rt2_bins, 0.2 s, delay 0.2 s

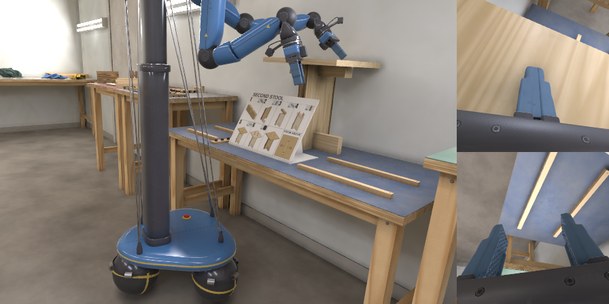R 294 -461 1046, 19 -24 -95, 72 69 -3, 67. L 679 -265 1156, 34 -63 -70, -89 -46 -2, 0. Base. Camera -463 -1422 1089, 43 86 -26, 90 -44 4

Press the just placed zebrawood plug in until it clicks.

0 128 128 128 128 128 128 72 124 139 148 127 127 124 179 128 128 128
